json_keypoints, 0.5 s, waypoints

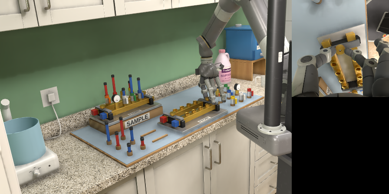R 515 112 979, -2 0 -100, -99 -10 2, 21, tips 0 -24 175, 30 95 176, 0 21 177, -30 99 175. Camera -887 789 1502, 92 -23 -31, -27 -96 -9
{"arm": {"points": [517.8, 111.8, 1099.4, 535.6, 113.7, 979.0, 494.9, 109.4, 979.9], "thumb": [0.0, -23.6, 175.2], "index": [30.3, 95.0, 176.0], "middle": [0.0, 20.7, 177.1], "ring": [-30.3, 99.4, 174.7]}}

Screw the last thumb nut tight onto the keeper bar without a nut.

{"arm": {"points": [515.3, 112.9, 1098.1, 537.9, 120.5, 977.9, 490.6, 105.5, 978.3], "thumb": [0.0, -27.2, 175.7], "index": [30.3, 94.7, 176.1], "middle": [0.0, 24.3, 177.5], "ring": [-30.3, 99.1, 174.9]}}
